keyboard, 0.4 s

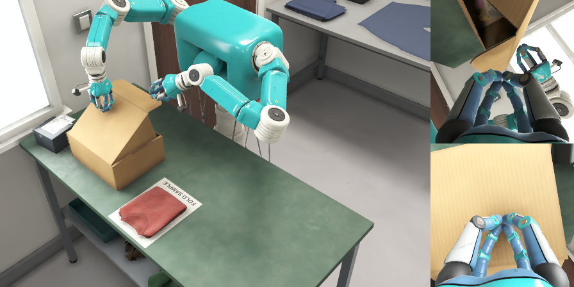R -435 1035 1442, 0 100 1, 14 -1 99, 5, tips 0 -9 123, 9 0 124, 0 9 124, -9 0 123. L -242 970 1429, -79 54 29, -28 10 -96, 5, tips 0 9 124, 9 0 124, 0 -9 123, -9 0 124. Base. Camera 1257, -2 64 76, 100 3 0

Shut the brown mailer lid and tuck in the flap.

R> d4 f3 s2 x1 L> a23 w28 k5 q6 l11 x1
